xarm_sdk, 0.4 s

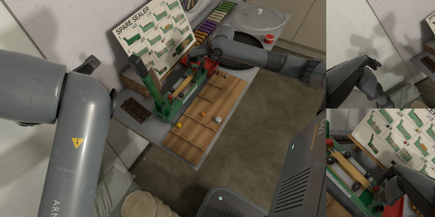R 551 -454 955, 0 0 -100, 100 8 0, 10, tips 17 27 123, 25 65 125, 6 44 75, -13 40 67. L 583 167 1312, 0 0 -100, -100 0 0, 96, tips 17 13 122, 29 -106 123, 6 -107 125, -18 -107 121. Base. Camera 265 214 1660, 34 -44 -83, -85 -53 -7
right.set_servo_cartesian([551.3, -453.8, 954.7, -180.0, -0.1, 94.7])
right.set_gripper_position(93)
right.move_thumb(16.9, 27.2, 123.3)
right.move_index(25.1, 64.5, 124.9)
right.move_middle(5.6, 43.9, 74.8)
right.move_ring(-13.1, 40.4, 66.7)
left.set_servo_cartesian([582.6, 166.5, 1311.9, -179.9, -0.1, -89.9])
left.set_gripper_position(850)
left.move_thumb(16.9, 12.7, 122.0)
left.move_index(29.1, -106.0, 123.5)
left.move_middle(5.6, -106.9, 124.6)
left.move_ring(-18.0, -107.0, 121.0)
base.move(0.0, 0.0, 0.0)

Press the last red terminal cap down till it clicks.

right.set_servo_cartesian([551.6, -453.7, 954.7, -180.0, 0.0, 94.7])
right.set_gripper_position(24)
right.move_thumb(16.9, 32.7, 123.3)
right.move_index(25.0, 58.5, 124.8)
right.move_middle(5.6, 43.9, 74.9)
right.move_ring(-13.2, 40.4, 66.8)
left.set_servo_cartesian([582.9, 166.9, 1311.6, -179.9, -0.1, -89.9])
base.move(0.0, -0.1, 0.0)
